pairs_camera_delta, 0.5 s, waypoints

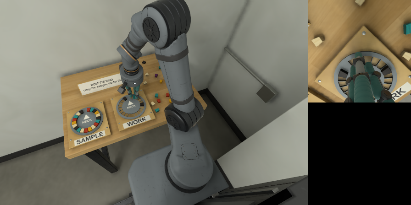R -107 -42 801, -6 48 87, 96 -22 19, 21. Base. Head -22 56. Camera 680, 0 -56 -83

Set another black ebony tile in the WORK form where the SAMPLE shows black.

position x=+19 y=-170 z=+95 rotation rx=+2.7 ry=+0.8 rz=+0.1 grip=+21 | base forward=+0 left=+0 turn_left=+0.0 | head pan=+0.1 tilt=-0.2
